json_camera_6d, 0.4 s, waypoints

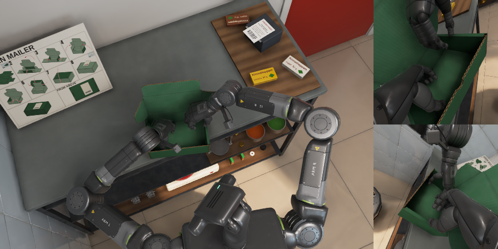R 47 2 1355, 4 40 91, -99 13 -1, 26, tips 15 27 124, 21 67 125, 4 67 125, -12 68 122, -27 70 110. L -76 56 1400, 2 45 89, -37 83 -41, 60, tips 15 -10 125, 21 -84 126, 4 -84 125, -13 -85 121, -28 -87 109. Base. Camera 2191, -4 -41 -91
{"right": {"position": [0.047, 0.002, 1.355], "rotation": [0.128, 0.906, -0.404, -0.991, 0.134, -0.014], "gripper": 0.026, "thumb": [0.015, 0.027, 0.124], "index": [0.021, 0.067, 0.125], "middle": [0.004, 0.067, 0.125], "ring": [-0.012, 0.068, 0.122], "little": [-0.027, 0.070, 0.110]}, "left": {"position": [-0.076, 0.056, 1.400], "rotation": [0.927, 0.326, -0.186, -0.375, 0.832, -0.409], "gripper": 0.060, "thumb": [0.015, -0.010, 0.125], "index": [0.021, -0.084, 0.126], "middle": [0.004, -0.084, 0.125], "ring": [-0.013, -0.085, 0.121], "little": [-0.028, -0.087, 0.109]}, "base": [0.000, 0.000, 0.000]}

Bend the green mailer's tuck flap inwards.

{"right": {"position": [0.050, 0.008, 1.370], "rotation": [0.120, 0.903, -0.412, -0.992, 0.124, -0.017], "gripper": 0.031, "thumb": [0.013, 0.023, 0.125], "index": [0.021, 0.067, 0.125], "middle": [0.005, 0.066, 0.124], "ring": [-0.012, 0.068, 0.122], "little": [-0.027, 0.069, 0.110]}, "left": {"position": [-0.076, 0.058, 1.410], "rotation": [0.971, 0.203, -0.128, -0.239, 0.868, -0.436], "gripper": 0.059, "thumb": [0.015, -0.010, 0.125], "index": [0.021, -0.084, 0.126], "middle": [0.004, -0.084, 0.126], "ring": [-0.012, -0.085, 0.121], "little": [-0.028, -0.087, 0.109]}, "base": [0.000, 0.001, 0.000]}
